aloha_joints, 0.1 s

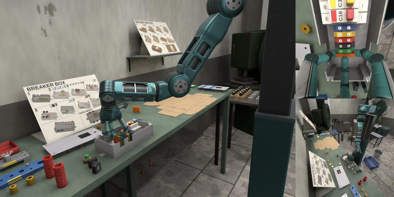R joints -47 28 70 -43 -92 -103, 449 279 48, 1 -7 -100, -82 57 -5, 31, tips 0 -32 152, 30 17 152, 5 -3 137. Torso joints 785. Base. Camera -150 811 433, 58 -77 -27, -81 -59 -6
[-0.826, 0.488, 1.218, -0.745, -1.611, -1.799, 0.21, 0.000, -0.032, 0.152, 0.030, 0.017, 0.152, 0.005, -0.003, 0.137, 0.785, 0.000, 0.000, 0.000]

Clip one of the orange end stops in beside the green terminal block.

[-0.827, 0.488, 1.196, -0.745, -1.596, -1.784, 0.11, 0.000, 0.001, 0.136, -0.013, -0.002, 0.127, 0.005, -0.002, 0.137, 0.785, 0.000, 0.000, 0.000]
